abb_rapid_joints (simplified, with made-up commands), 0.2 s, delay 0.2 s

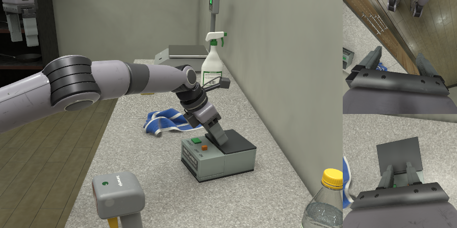R joints -57 137 36 61 -73 49 36, 638 -490 967, 51 -22 -83, -41 -91 -1, 36. L joints 153 -5 -114 62 -23 102 -121, 339 -26 1205, 0 0 -100, 0 100 0, 94. Torso joints 298. Camera -29 -960 1361, 66 65 -38, 70 -71 1
T_ROB_R: MoveAbsJ [-56.9,137.3,36.1,61.3,-73.4,49.1,36.3], v10, fine, tool0;
T_ROB_R: g_MoveTo 36.1;
T_ROB_L: MoveAbsJ [153.1,-4.9,-114.0,61.5,-23.0,101.6,-120.9], v10, fine, tool0;
T_ROB_L: g_MoveTo 94.0;
Set_torso [298.0];

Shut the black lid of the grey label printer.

T_ROB_R: MoveAbsJ [-58.5,137.5,36.2,60.6,-73.0,48.3,35.9], v40, fine, tool0;
T_ROB_R: g_MoveTo 31.8;
T_ROB_L: MoveAbsJ [152.8,-5.2,-114.1,60.8,-23.1,101.9,-121.0], v20, fine, tool0;
